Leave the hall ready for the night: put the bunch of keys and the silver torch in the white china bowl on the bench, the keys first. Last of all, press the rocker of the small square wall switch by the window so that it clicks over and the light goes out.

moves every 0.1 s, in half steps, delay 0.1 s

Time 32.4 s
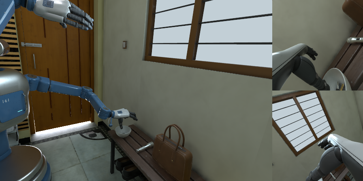C516 R418473462530540586595485474136t521484675i530648677m506649678r482650673l460647646e348547359 L494665558536580548416550479134t523513676i532354678m509361679r486443594l470445585e378614613

hold
L500496496t499492502i500505501m500505500
L505496487502506501500t500489502i500509501m500510500
L513496478504514505500t500488501i501509500m500511500
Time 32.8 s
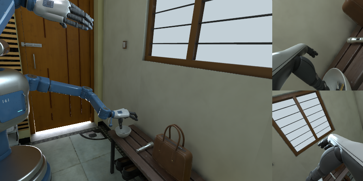C516 R418473462530540586595485474136t521484675i530648677m506649678r482650673l460647646e348547359 L494665558536580548416550479136t522514676i533355678m509354678r486443594l470445585e378614612

L518496469508522507500t500490500i501506499m500510500
L523494460509526508500t499491499i500506499m500510500
L526496452509530508500t500491500i500508500m500510500e512486488
L530496450509534508500t500490500i500510500m500510500e511484490
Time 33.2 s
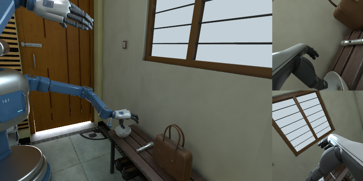C516 R418473462530540586595485474136t521484675i530648677m506649678r482650673l460647646e348546359 L498665552538580547412546494109t521498677i534366678m509369678r486443594l470445585e380612611

L528498452509534508500t500490500i500510500m500510500e512486488
L528500452508534507500t500490500i500510500m500505500e513486487
L531502451508534507500t500497500i500504500m500505500
L531502451507534509500t500497500i500504500m500504500
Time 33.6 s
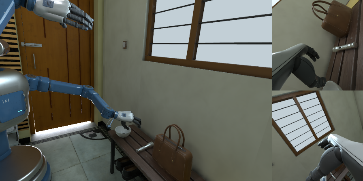C516 R418473462530540586595485474136t521484675i530648677m506649678r482650673l460647646e348547359 L506666541544579544410539519084t521486677i534379678m509381678r486443594l470445585e383608608

L528504452508534510500i500501500m500502500
L528506452508534507500t500501500
L528508452508534507500t500499500i500502500m500501500
L528510452507534509500t500493499i500504499m500504499r500500499l500499499
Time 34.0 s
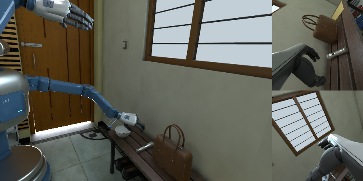C516 R418473462530540586595485474136t521484675i530648677m506649678r482650673l460647646e348546359 L513667530548579538415530544079t521483677i534382678m509384678r486443594l470445585e386605604

L532510454507534509500t500501500i500500499m500501500
L529512455509534508500t500501500i500501500r501500500l500500501
L528514456508532507500i500500501r500500501l500500501e523476453
L527512458505530508500
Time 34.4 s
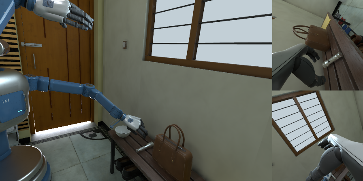C516 R418473462530540586595485474136t521484675i530648677m506649678r482650673l460647646e348546359 L521672518551580532429518568076t521482677i534385678m509385678r486443593l470444585e392600594

L523508465506526506500
L516506472504522505500
L511504481502516504500
L509500489501510503500
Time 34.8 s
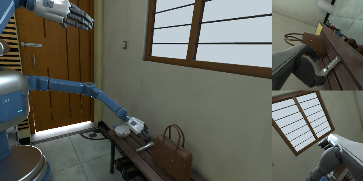C516 R418473462530540586595485474136t521484675i530648677m506649678r482650673l460647646e348546359 L526675511552581527441511580076t521482677i534385678m509385678r486443594l469444585e395595586

hold
hold
hold
hold
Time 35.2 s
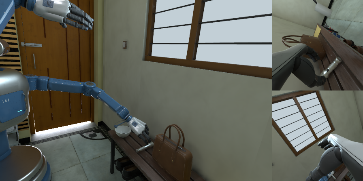C516 R418473462530540586595485474136t521484675i530648677m506649678r482650673l460647646e348546359 L527675510552582525444510582076t521482677i534385678m509385678r486443594l469444585e395594584

hold
hold
L496498500
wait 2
L505514503t500499500m500501500
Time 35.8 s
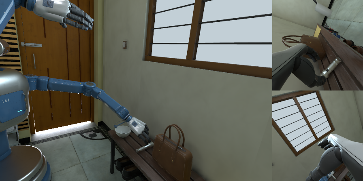C516 R418473462530540586595485474136t521484675i530648677m506649678r482650673l460647646e348546359 L527675510552582525444510582076t521482677i534385678m509385678r486443594l469444585e395595585

L513534505501500498500t500496500i500504500m500504500
L517554507t500492500i500507500m500508500
L517560507t500490500i500510500m500505500
L509556508t500496500i500506500m500505500
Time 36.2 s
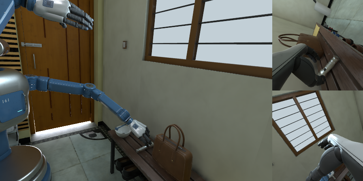C516 R418473462530540586595485474136t521484675i530648677m506649678r482650673l460647646e348546359 L530684511552582525444510582064t521476677i534390678m509391678r486443594l469444585e396601579

L503544502t500497500i500504500m500505500
L500532500t500499500i500503500m500502500
L498524499t500490499i500506499m500504499r500500497l501500497
L496512500t500499500i500500499m500501500r500500499l501500500
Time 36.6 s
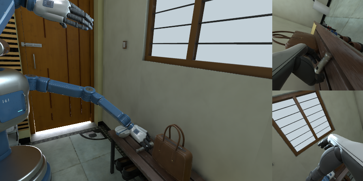C516 R418473462530540586595485474136t521484675i530648677m506649678r482650673l460647646e348546359 L531694512552582525444510582054t522472677i534397678m509395678r486443594l469444585e396606575

Lt500501500i500498500r500500501
hold
Lt500504501i501498501
Lt500501501i501500500m500502500
Lt500497501i501504500m500505500
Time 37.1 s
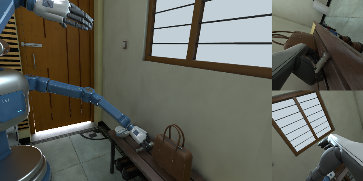C516 R417473461530540586595485474136t521484675i530648677m506649678r482650673l460647646e348546359 L531695512552581526444510582050t522468676i533397678m509397678r486443594l470444585e396606575

Lt500496500i500505500m500505500
Lt500495500m500505500
Lt500495500i500506500m500505500
Lt500495500i501506500m500505500
